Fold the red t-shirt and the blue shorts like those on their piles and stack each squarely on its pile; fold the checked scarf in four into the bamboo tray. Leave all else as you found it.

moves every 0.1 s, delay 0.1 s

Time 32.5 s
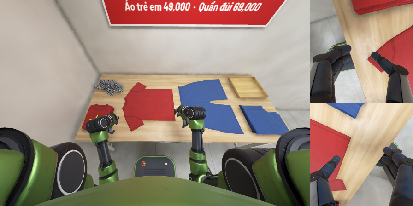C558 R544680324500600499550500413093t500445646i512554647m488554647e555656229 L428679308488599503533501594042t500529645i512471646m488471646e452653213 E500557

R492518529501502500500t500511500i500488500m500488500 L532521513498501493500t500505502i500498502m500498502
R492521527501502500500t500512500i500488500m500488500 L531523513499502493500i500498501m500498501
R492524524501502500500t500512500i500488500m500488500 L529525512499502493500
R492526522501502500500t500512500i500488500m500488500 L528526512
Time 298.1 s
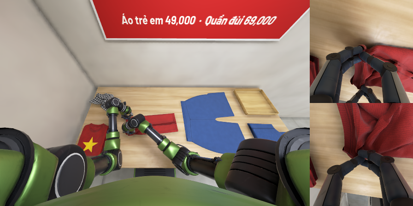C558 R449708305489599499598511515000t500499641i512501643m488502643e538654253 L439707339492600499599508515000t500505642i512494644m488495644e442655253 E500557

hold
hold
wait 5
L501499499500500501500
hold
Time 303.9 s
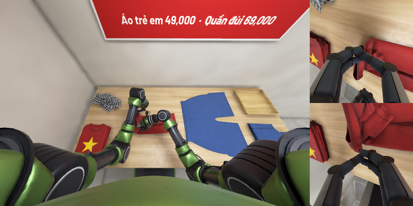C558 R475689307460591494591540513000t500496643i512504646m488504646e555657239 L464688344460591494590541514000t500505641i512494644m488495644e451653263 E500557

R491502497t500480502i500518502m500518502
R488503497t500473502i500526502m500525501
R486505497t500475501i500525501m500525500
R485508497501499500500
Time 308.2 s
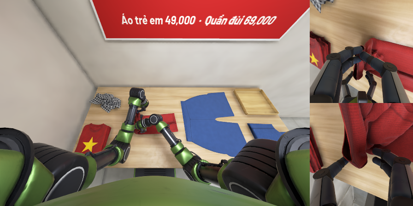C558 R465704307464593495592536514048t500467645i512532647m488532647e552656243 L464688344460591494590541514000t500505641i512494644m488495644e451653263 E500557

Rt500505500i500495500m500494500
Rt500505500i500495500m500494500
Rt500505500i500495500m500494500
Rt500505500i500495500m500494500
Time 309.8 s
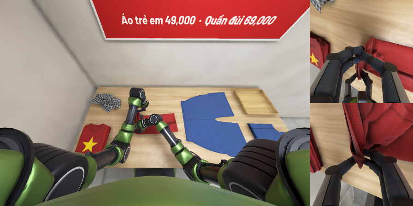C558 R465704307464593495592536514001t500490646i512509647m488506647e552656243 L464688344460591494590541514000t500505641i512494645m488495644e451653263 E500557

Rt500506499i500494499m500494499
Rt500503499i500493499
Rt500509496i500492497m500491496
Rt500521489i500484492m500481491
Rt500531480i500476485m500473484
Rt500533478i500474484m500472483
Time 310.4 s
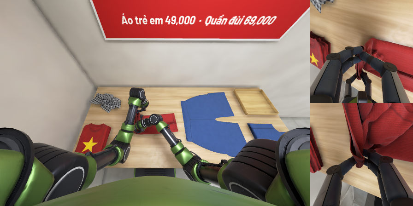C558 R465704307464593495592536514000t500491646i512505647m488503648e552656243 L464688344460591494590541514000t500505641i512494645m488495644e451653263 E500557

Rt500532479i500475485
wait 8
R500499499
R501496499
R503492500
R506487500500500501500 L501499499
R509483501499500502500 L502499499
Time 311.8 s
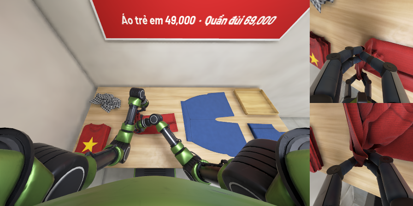C558 R465703307464593495592536514000t500492645i512504647m488502647e552656243 L464688344460591494590541514000t500505641i512494645m488495644e451653263 E500557

R512479501 L504499499
R515477502499500502500 L506499499
R518477502500500502500 L509499500
R520478502500500502500 L512498500
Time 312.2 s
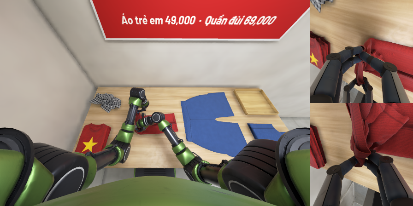C558 R468697308462592494591538514000t500492645i512504647m488502647e553657242 L465688344460591494590541514000t500505641i512494645m488495644e451653264 E500557

R521480502 L515497501
R520483502500500501500 L517496501
R517487502 L516496501
R514491501 L513497500
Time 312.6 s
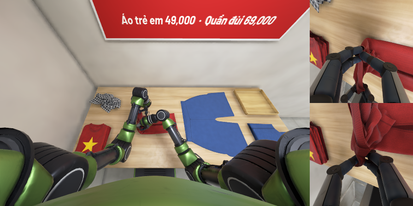C558 R474691309461592494591540514000t500492645i512504647m488502647e554657240 L469687344460591494590541514000t500505641i512494645m488495644e452652265 E500557

R509495500 L509498500
hold
hold
hold
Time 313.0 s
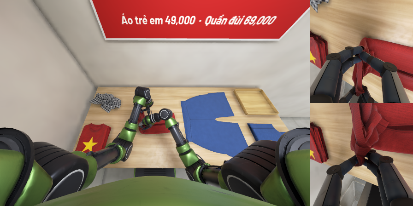C558 R478689310460592494591540513000t500492645i512504647m488502647e555657239 L473686344460591494590541514000t500505641i512494645m488495644e453652266 E500557

hold
hold
hold
R499499499 L499500499
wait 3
B500499500
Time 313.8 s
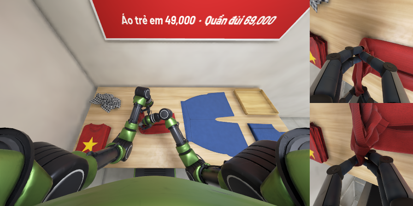C558 R478688310460592494591540513000t500492645i512504647m488502647e555657240 L473687345460591494590541514000t500505641i512494645m488495644e454652266 E500557

B501491500
B503477500
R503500499500500501500 L503499499 B506462500
B507453500
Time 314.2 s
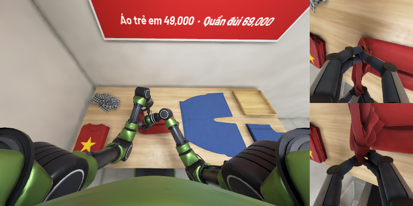C558 R479688310461592494591539513000t500492645i512504647m488502647e556657240 L474687345461592494591540514000t500505641i512494645m488495644e455652266 E500557

B507450499
B506454499
R497499498 B505465500
B503481500
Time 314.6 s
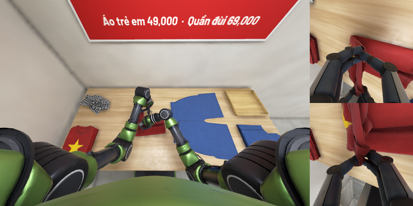C558 R476689309459591494590541513000t500492645i512504647m488502647e550657239 L471686344459591494590541514000t500505641i512494645m488495644e449652265 E500557

hold
hold
hold
hold
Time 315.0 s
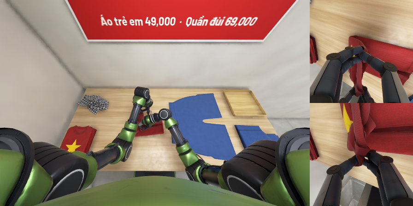C558 R477688310460592494591540513000t500492645i512504647m488502647e556657240 L472687344460592494590540514000t500505641i512494645m488495644e454652266 E500557

hold
hold
hold
hold
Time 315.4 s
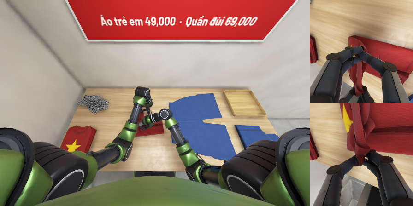C558 R477688310460591494590541513000t500492645i512504647m488502647e554657239 L472687344460591494590541514000t500505641i512494645m488495644e453652266 E500557

hold
R503501499500500501500 L502501499500500501500
R508503500500500503500 L508503500500500503500
R515507501500500505500 L514506501499500505500
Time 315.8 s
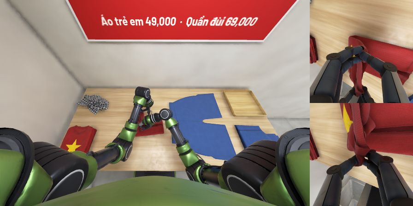C558 R478689310459591494590541513000t500492645i512504647m488502647e555657239 L473687344459591494590541514000t500505641i512494645m488495644e454652266 E500557

R520510502499500506500 L519509501499500507500
R524513502499500508500 L524512502499500508500
R527515502499500509500 L527514502499500509500
R528517502499500510500 L528517503499500509500
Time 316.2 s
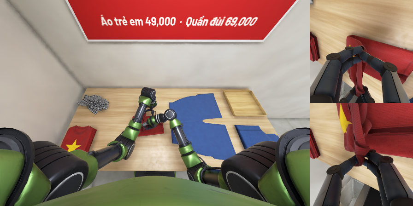C558 R484692310453588493587548513000t500492645i512504647m488502647e556657237 L479690345453588493587548513000t500505641i512494645m488495644e457651268 E500557

R529518503499500510500 L529518502499500510500
R529518503499500509500 L528519502499500509500
R528519503499500508500 L528519503499500509500
R525518503499500507500 L525519503499500507500
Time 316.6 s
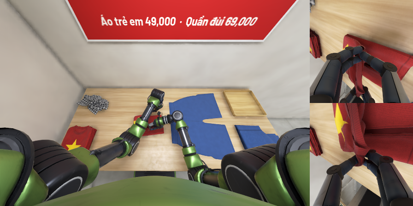C558 R493697312443582492581557512000t500492645i512504647m488502647e556656234 L487696346443582491581557512000t500505641i512494645m488495644e463648273 E500557

R522516503499500506500 L522517502499500506500
R517513502499500505500 L517514501500500505500
R512509501500499504500 L513511501500500504500
R507505500
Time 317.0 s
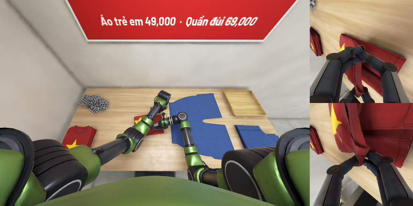C558 R499702313438578490577563511000t500492645i512504647m488502647e555657235 L494701347437577490577563512000t500505641i512494645m488495644e469644277 E500557

L504503500
R501501499500500500500
hold
hold
hold
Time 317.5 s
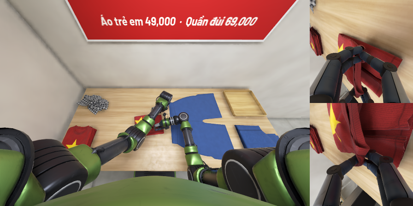C558 R501704313437577490576564512000t500492645i512504647m488502647e555657236 L496703348436577490576564512000t500505641i512494645m488495644e471643279 E500557

R502502499500500501500 L502502498500500501500
R505504499500500503500 L504505498500500502500
R509508499499500505500 L509509498499500505500
R513512498499500507500 L512513498499500506500
R515514498499500508500 L515516499499500508500
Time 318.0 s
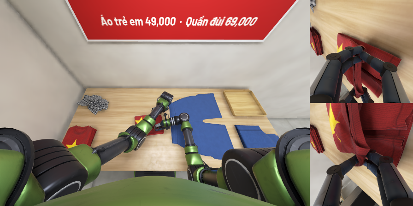C558 R502705313435575490574566512000t500492645i512504647m488502647e555657236 L497704347435575490574566511000t500505641i512494645m488495644e472642280 E500557

R516515498499500508500 L516517498499500508500
R514513498499500506500 L514514498499500507500
R511510498499500505500 L510511498
L506506498500501503500
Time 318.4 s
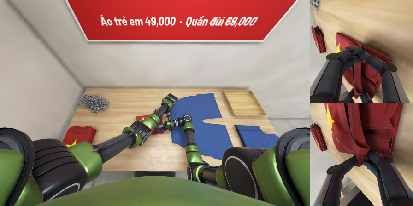C558 R507709312428569489568572510000t500492645i512504647m488502647e554657238 L501709347428569489568573510000t500505641i512494645m488495644e479636285 E500557

hold
hold
hold
L499499499500500499500
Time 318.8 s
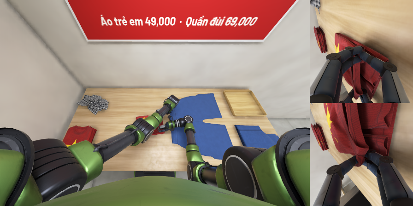C558 R508711312427567489566574510000t500492645i512504647m488502647e554657240 L503711347426567489566575510000t500505641i512494645m488495644e482634286 E500557

hold
hold
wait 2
Rm500474484 L499499499
R499499498t500525485i500481489m500480488 L499498499500499500500t500484491i500514493m500512494
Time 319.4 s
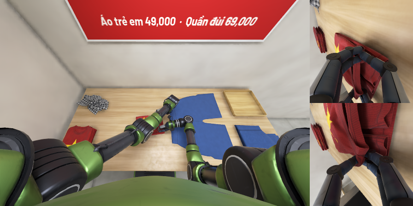C558 R508711312427567489566574510000t500492645i512504647m488502647e554657240 L503711347427567489566574510000t500505641i512494645m488495644e482634286 E500557

Rt500506495i500498496m500499496 Lt500501500i500500499m500498500
Rt500490500i500513500m500515499 Lt500513504i500489502m500488503
Rt500487500i500515500m500517499 Lt500516504i500487502m500486502
Rt500485502i500516501m500518500 Lt500516504i500487502m500487502
Rt500492501i500508501m500509501 Lt500507501i500494501m500493501
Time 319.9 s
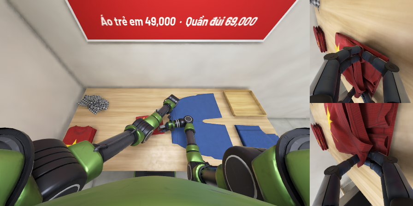C558 R508711312427567489566574510008t500487644i512512646m488511646e554657239 L503711347427567488566574510009t500514644i512487646m488487646e482634286 E500557

Rt500498500i500502500m500503500 Lm500498500
Rt500501500
Rm500499500
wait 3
R503499500 L503498500
R507498501 L507498501
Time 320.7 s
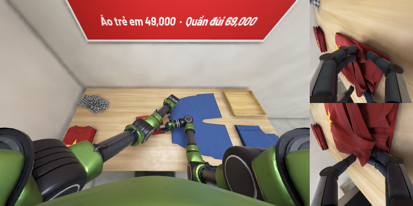C558 R508711312427567489566574510022t500480645i512519646m488519646e554657239 L503710347427567488566574510022t500520645i512481647m488481646e482634286 E500557

R513497502 L513496502
R518495503 L518495502501500500500
R524493502500501499500 L523492502
R527490502501501498500 L527490502501501498500
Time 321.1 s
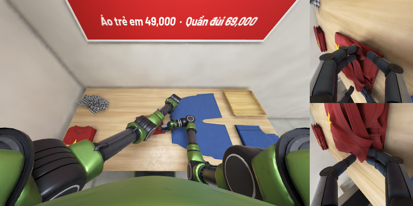C558 R513710313427567489566574510022t500480645i512519646m488519646e555657240 L507710348427567488566574510022t500521645i512481647m488481646e485631289 E500557

R529487500501500496500 L528486502501501497500
R528484500501500495500 L528483501501500495500
R523481499501500494500 L523481501501500493500
R517478499501500493500 L517478500501500492500
